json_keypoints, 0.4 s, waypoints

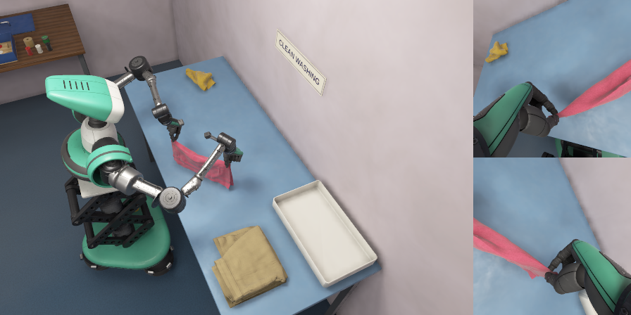R 554 -287 981, -25 -18 -95, 77 56 -30, 0, tips 16 41 123, 16 55 124, 7 45 63, -10 43 56, -22 42 51. L 373 -32 981, -25 -18 -95, -77 -55 31, 0, tips 15 -41 123, 17 -54 125, 7 -45 63, -10 -43 56, -22 -42 51. Base. Camera 124 -1248 2320, 28 57 -77, 91 -42 2
{"right": {"points": [583.3, -266.1, 1094.9, 546.1, -292.7, 983.5, 561.6, -281.6, 977.5], "thumb": [15.9, 41.2, 122.8], "index": [16.4, 55.3, 124.2], "middle": [6.5, 45.3, 62.6], "ring": [-10.1, 43.1, 55.9], "little": [-21.8, 41.9, 51.1]}, "left": {"points": [402.9, -10.7, 1095.5, 365.4, -38.0, 984.4, 380.8, -26.9, 978.2], "thumb": [15.0, -41.2, 122.6], "index": [16.9, -53.8, 125.1], "middle": [6.7, -45.2, 62.7], "ring": [-10.3, -43.1, 56.0], "little": [-21.9, -41.8, 51.2]}, "base": [0.0, 0.0, 0.000]}

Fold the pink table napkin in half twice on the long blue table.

{"right": {"points": [603.6, -251.8, 1067.9, 573.0, -273.9, 953.5, 589.0, -262.4, 948.9], "thumb": [19.6, 69.4, 108.0], "index": [22.3, 26.3, 108.0], "middle": [6.5, 45.0, 63.1], "ring": [-10.2, 43.4, 55.7], "little": [-21.2, 41.1, 51.4]}, "left": {"points": [423.0, 4.4, 1067.5, 392.0, -17.9, 953.3, 407.8, -6.6, 948.5], "thumb": [19.2, -70.2, 107.3], "index": [22.8, -21.7, 106.1], "middle": [6.7, -44.6, 62.9], "ring": [-10.7, -42.7, 55.8], "little": [-21.2, -41.1, 51.7]}}
